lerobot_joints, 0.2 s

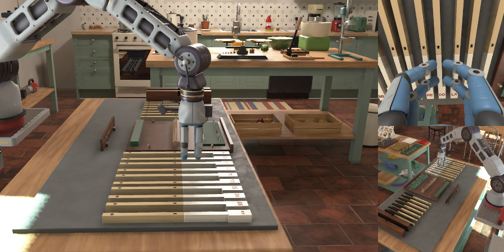R joints 24 51 73 0 56 -114, 909 -277 896, -1 1 -100, 1 100 1, 10, tips 18 -14 145, 18 11 145, -18 11 145, -18 -11 145. Torso joints 409. Base. Camera 866 -1240 1286, 4 95 -31, 100 -4 1
{"j1.pos": 23.9, "j2.pos": 50.9, "j3.pos": 73.3, "j4.pos": 0.2, "j5.pos": 56.4, "j6.pos": -113.5, "grip.pos": 8, "thumb_x.pos": 18.4, "thumb_y.pos": -14.4, "thumb_z.pos": 145.0, "index_x.pos": 18.4, "index_y.pos": 11.1, "index_z.pos": 144.8, "middle_x.pos": -18.4, "middle_y.pos": 11.1, "middle_z.pos": 144.8, "ring_x.pos": -18.4, "ring_y.pos": -11.3, "ring_z.pos": 144.6, "t1.pos": 409.4, "forward.pos": 0.0, "left.pos": 0.0, "turn_left.pos": 0.0}

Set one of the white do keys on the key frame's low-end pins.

{"j1.pos": 23.9, "j2.pos": 50.7, "j3.pos": 73.6, "j4.pos": 0.1, "j5.pos": 56.0, "j6.pos": -113.4, "grip.pos": 13, "thumb_x.pos": 18.4, "thumb_y.pos": -16.6, "thumb_z.pos": 146.8, "index_x.pos": 18.4, "index_y.pos": 16.7, "index_z.pos": 147.0, "middle_x.pos": -18.4, "middle_y.pos": 16.7, "middle_z.pos": 147.0, "ring_x.pos": -18.4, "ring_y.pos": -16.3, "ring_z.pos": 146.5, "t1.pos": 409.4, "forward.pos": 0.0, "left.pos": 0.0, "turn_left.pos": 0.0}
